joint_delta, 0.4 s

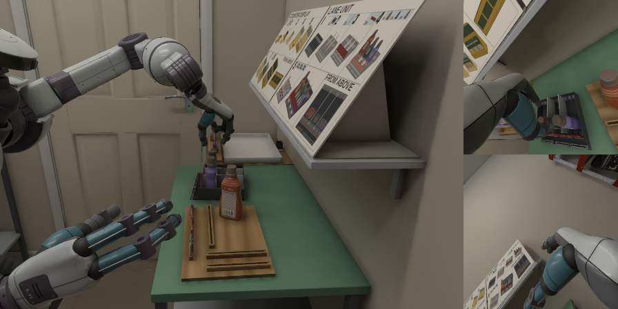R joints 39 19 55 132 -98 52 -132, 543 -510 291, 71 68 17, 60 -71 36, 119, tips 21 -14 152, 30 130 154, 6 130 155. L joints 152 31 -103 108 76 -96 84, 739 76 201, -10 23 -97, -96 -26 4, 27, tips 21 -25 153, 22 -91 154, 8 -54 93. Torso joints 271. Camera 602 -949 548, 18 92 -36, 98 -18 2

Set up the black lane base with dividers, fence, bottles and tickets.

R500500500500499500500500 L471536556507523625388501t500499501i500500500m500500500
